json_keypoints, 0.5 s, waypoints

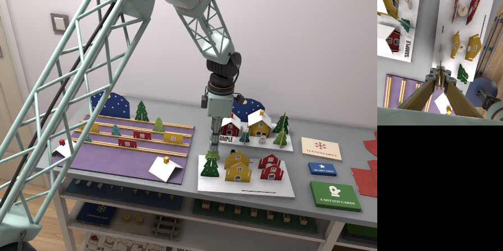R 727 -357 93, 0 0 -100, -99 -14 0, 1. Camera -255 -398 857, 81 12 -57, 18 -98 5
{"arm": {"points": [726.9, -356.9, 213.3, 737.2, -355.8, 93.3, 716.0, -358.7, 93.3]}}

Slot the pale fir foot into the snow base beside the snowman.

{"arm": {"points": [726.6, -356.6, 200.2, 736.4, -355.7, 80.2, 716.6, -358.5, 80.2]}}
